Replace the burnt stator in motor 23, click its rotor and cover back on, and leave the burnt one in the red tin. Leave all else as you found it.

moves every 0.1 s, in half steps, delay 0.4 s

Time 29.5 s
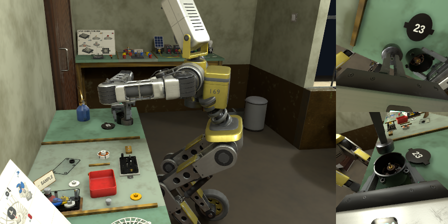C521 R444652624523534409403500476072e498609691 L453644604500600500455500589011e445586532

hold
L500500500
hold
hold
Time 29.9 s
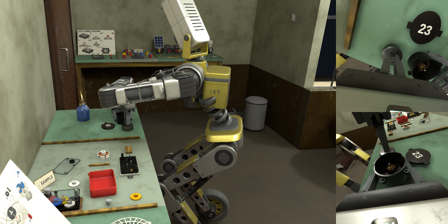C521 R444652624523534409403500476072e498609691 L453650604500600500455500589011e445590532

hold
L500500500500500500519
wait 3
L500496500
L500482500
L500468504500502500500
L497458512500508500500
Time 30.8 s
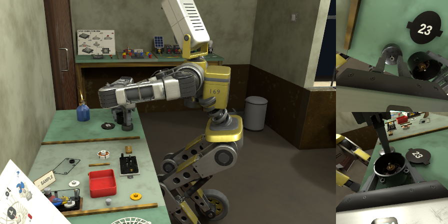C521 R444652624523534409403500476072e498609691 L453650604500600500455500589030e445590532

L491460526500514500500
L482478541500524500500
L479494553500530500500
L477502557500534500500
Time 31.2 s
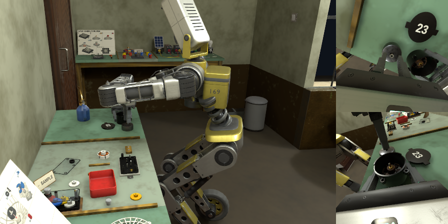C521 R444652624523534409403500476072e498609691 L453645604500600500456500590030e445588532

L477502557500534500500
L479502553500530500500
L482500545500526502500
L486500533500520502500
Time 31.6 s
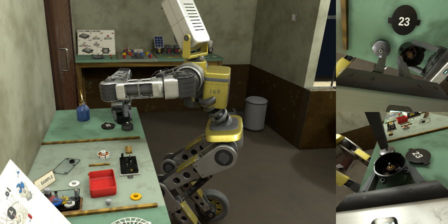C521 R444652624523534409403500476072e498609691 L450641612500600500470500595030e445586540

L491500520502512500500
L497500510
hold
hold
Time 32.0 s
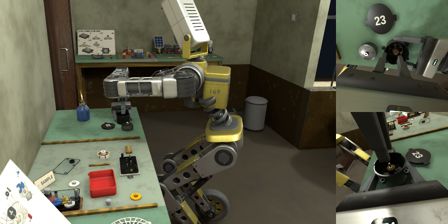C521 R444652624523534409403500476072e498609691 L445641624500600500494500600030e446585551

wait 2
L500512500
L500524502
L500536502
L500540500e502514504
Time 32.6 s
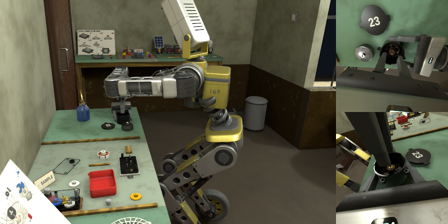C521 R444652624523534409403500476072e498609691 L444641626500600500498500600030e447585554

L500536500
L500524500
L500514500
hold
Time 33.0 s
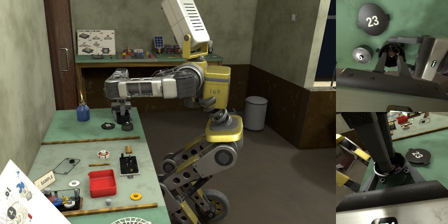C521 R444652624523534409403500476072e498609691 L444645626500600500497500600030e447588554

hold
hold
L500500500500502500478
hold
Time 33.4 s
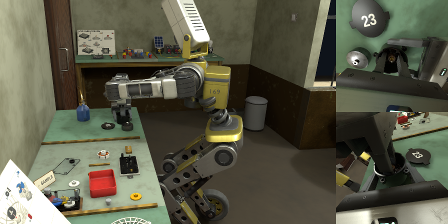C521 R444652624523534409403500476072e498609691 L444651626500600500497500600030e448590554

hold
hold
R500504498 L500498502500490500500
R500508498502500502500 L500494502500476500500
R500514498504500502500 L500488502500466500500
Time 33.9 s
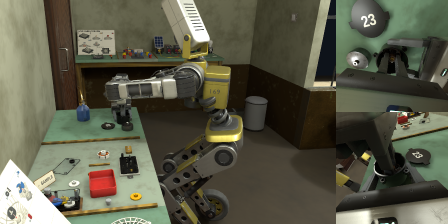C521 R444652624523534409403500476072e498609691 L444651626500600500498500600019e448590554

R500518498 L500484502500462500500
R500520500 L500484502500470500500
hold
hold
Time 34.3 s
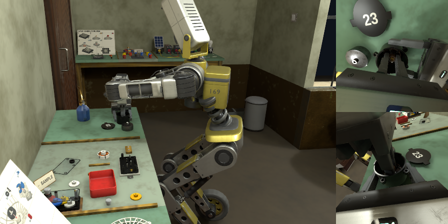C521 R444652624523534409403500475072e498609691 L444651626500600500490500600019e448590554

hold
L500488502502484500500
L500482502502468500500
L500478502500462500500e498486500
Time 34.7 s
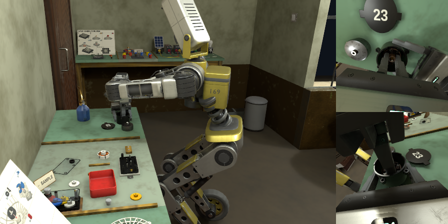C521 R444652624524534409403500475072e497609691 L444650626500600499471500596019e448590554

L500476502500464500500
L500468502500464500500
L500466502502464500500
R500516500 L500464502502476500500
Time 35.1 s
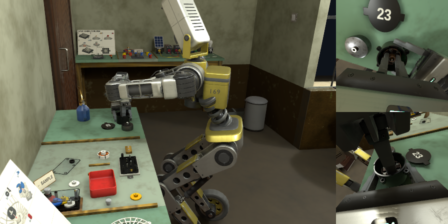C521 R444652624523534409403500475072e497609691 L444649626500600500460500592019e448590554

R500510500 L498470496
R500506500502500502500 L497466486
R500502500500500500500 L499462472
L499472440
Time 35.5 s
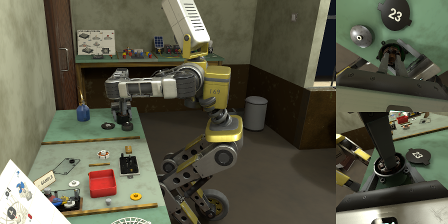C521 R444652624523534409403500475072e497610691 L444643627500600500437499578019e447587554

L501490408498502498500e487498409
L500500392e492502394
L502502392500502498500e500500390
L502502392500502500500e507498396
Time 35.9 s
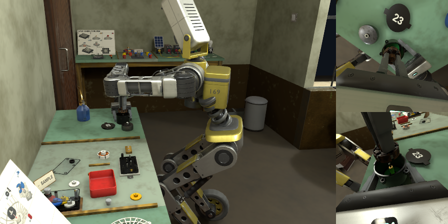C521 R444652624523534409403500475072e498610691 L444636625500600501434499575019e446584551

L502502392498502500500e515498397
L500502392e525500395
L500500392500502498500e535498394
L500502390e544498394
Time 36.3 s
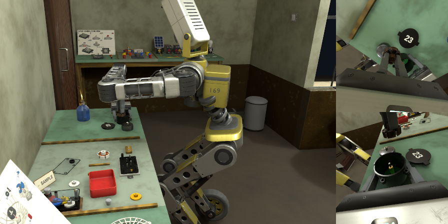C521 R444652624523534409403500475072e497609690 L444634603500600501435499576019e445584530

L500500392498502500500e551494399
L500500392498502500500e559494405
L500500392e567494410
L500500392e576488414
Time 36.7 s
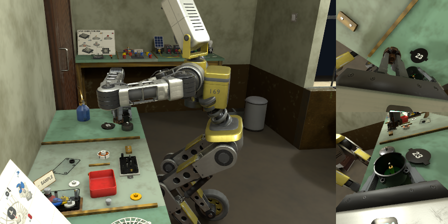C521 R444652624523534409403500475072e498609691 L445634579500600501436499577019e450583507

L500500394500502500500
L500500394
L502500392498502500500
L500500392498502498500
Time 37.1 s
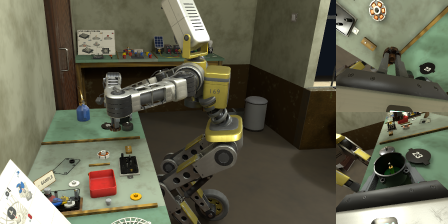C521 R444652624523534409403500475072e498609691 L445634556500600500437499577019e463582486

L500500392
L500500392500502500500
L500500392
L500500392
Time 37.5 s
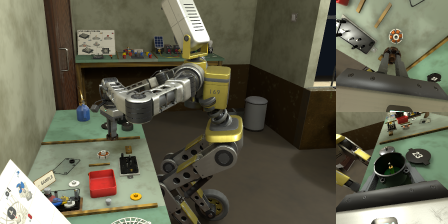C521 R444652624523534409403500475072e498610691 L445634533499600501438499578019e481580470

L500498394498502500500
L500498394
L500500394
L501502396500502500500
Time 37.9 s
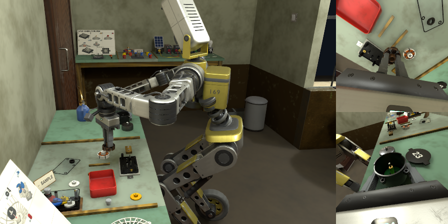C521 R444652624523534409403500475072e498610691 L445634510500600501439499579019e500577463

L501504406e528502497
L501516438
L498526470
L499522488
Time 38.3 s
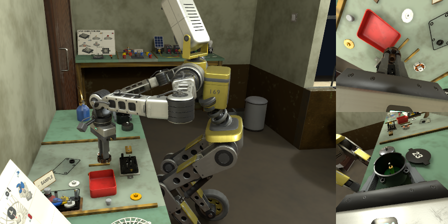C521 R444652624523534409403500475072e498610691 L445634487500600500439500579019e512575461

hold
hold
L500498502
hold
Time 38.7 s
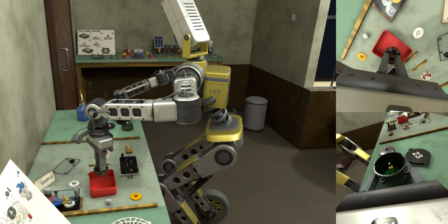C521 R444652624523534409403500475072e497609691 L446637473500600501440499580019e516575460

hold
L500516500
L500536500
L500552500
L500556500
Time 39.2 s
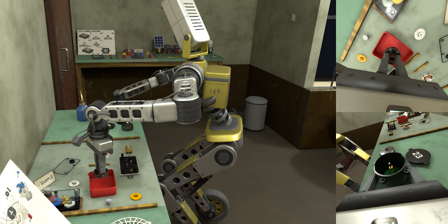C521 R444652624523534409403500475072e497609691 L445638472500600500440500580019e516575460

L500546500
L498528500
L500512500
hold
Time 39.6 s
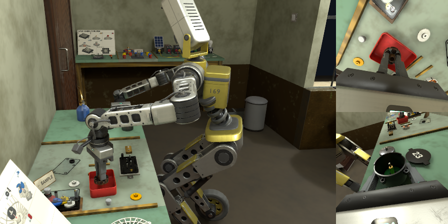C521 R444652624523534409403500475072e497609691 L445645472500600500440500580019e515575460

hold
L500494500
hold
hold
hold
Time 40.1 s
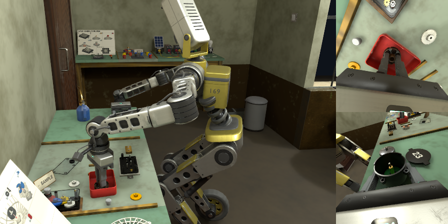C521 R444652624523534409403500475072e497609691 L445652472500600500440500580019e513575461

L500506500500500500511
hold
L500502500
L498490500
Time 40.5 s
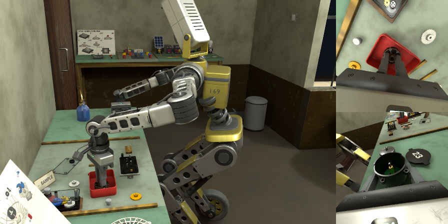C521 R444652624523534409403500475072e497609691 L445651472500600500440500580019e513575461

L500478500
L499458510500502500500
L497438526
L491448555500504500500
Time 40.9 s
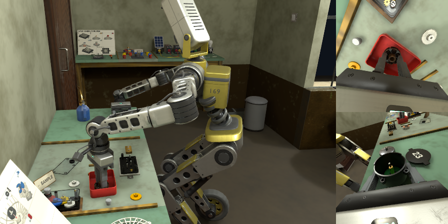C521 R444652624523534409403500475072e497609690 L445652472500600500440500580030e513575461

L486476583500508500500
L483496601500510500500
L483500605500508500500
L483502605500508500500
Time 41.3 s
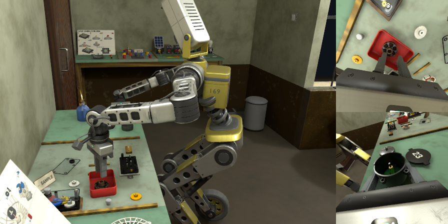C521 R444652624523534409403500475072e497609691 L445642476500600500441500581030e515574460

L483502605500508500500
L483502605500510500500
L485500605500510498500
L485508599500508500500
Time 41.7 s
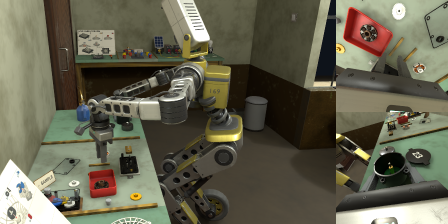C521 R444652624523534409403500475072e497609691 L442640497500600500446500584030e506576461

L487520589500508500500e428510536
L491530561
L493534528
L498530508
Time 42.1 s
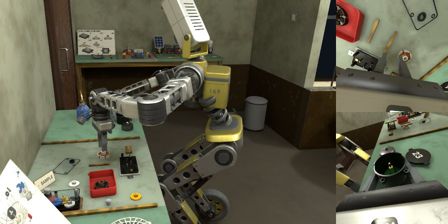C521 R444652624523534409403500475072e497609691 L438640519500600499452501588030e490579466

hold
hold
hold
hold
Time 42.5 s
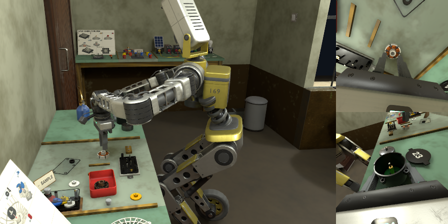C521 R444652624523534409403500475072e497609690 L437647530500600499454501589030e478582472

L496510500502502500500
L494522498
L496526498
L498522500
L500514500
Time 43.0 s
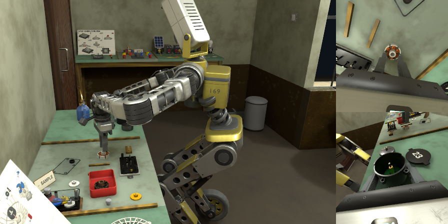C521 R444652624523534409403500475072e497609690 L436648530500600500455500589030e478582473

hold
L500500500
hold
L498500500500500500478
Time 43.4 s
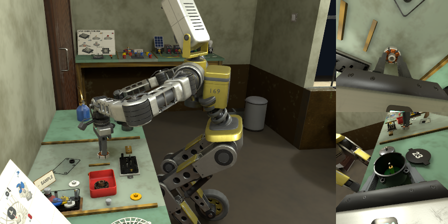C521 R444652624523534409403500475072e497609690 L436653530500600500455500589030e478583473

hold
L500500500
hold
hold
hold
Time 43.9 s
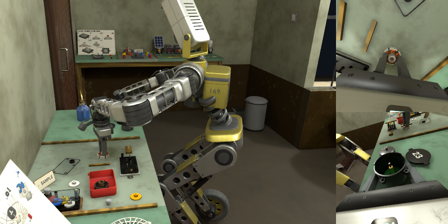C521 R444652624523534409403500475072e497609690 L435653530500600500455500589019e478584473

L500482500
L500460502
L500434506
L501422518
L505438550
L506468584
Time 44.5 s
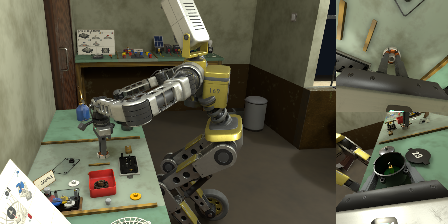C521 R444652624523534409403500475072e497609690 L436652530500600500455500589019e478583473

L509490604e429504560
L510498608e429504568
L510500608e432502576
L510500608
